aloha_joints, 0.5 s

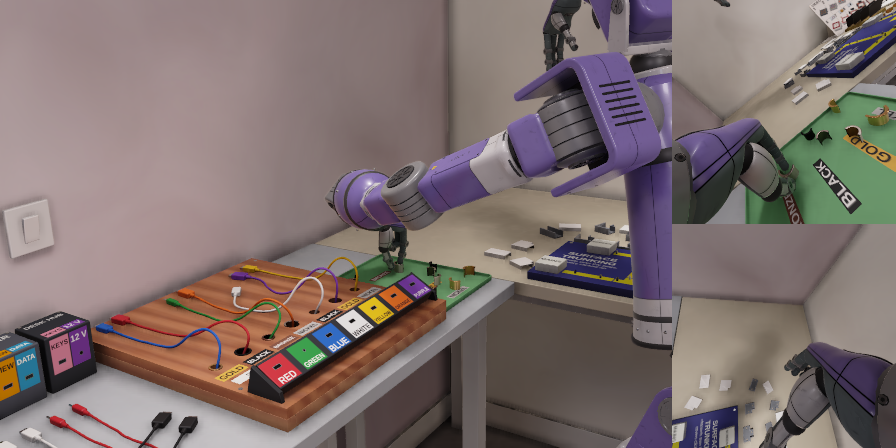R joints 134 27 -93 16 -92 106 -171, 562 -368 437, -44 18 -88, 83 -29 -47, 96, tips 15 -12 123, 21 106 124, 4 106 125, -13 107 122. L joints 78 21 -57 40 101 -66 -79, 600 106 31, 3 -14 -99, -19 97 -14, 5, tips 15 -33 124, 16 -61 125, 6 -44 74, -10 -40 66. Torso joints 489. Base. Camera -763 1141 645, 80 -52 -29, -55 -83 -5
[1.357, 0.361, -0.994, 0.696, 1.761, -1.152, -1.372, 0.05, 0.015, -0.033, 0.124, 0.016, -0.061, 0.125, 0.006, -0.044, 0.074, -0.010, -0.040, 0.066, 2.346, 0.464, -1.627, 0.283, -1.608, 1.852, -2.990, 1.00, 0.015, -0.012, 0.123, 0.021, 0.106, 0.124, 0.004, 0.106, 0.125, -0.013, 0.107, 0.122, 0.489, 0.000, 0.000, 0.000]

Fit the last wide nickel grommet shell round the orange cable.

[1.354, 0.351, -0.991, 0.673, 1.761, -1.150, -1.390, 0.00, 0.015, -0.038, 0.124, 0.016, -0.057, 0.125, 0.006, -0.044, 0.074, -0.010, -0.040, 0.066, 2.346, 0.464, -1.627, 0.285, -1.608, 1.853, -2.989, 1.00, 0.015, -0.012, 0.123, 0.021, 0.106, 0.124, 0.004, 0.106, 0.125, -0.013, 0.107, 0.122, 0.489, 0.000, 0.000, 0.000]
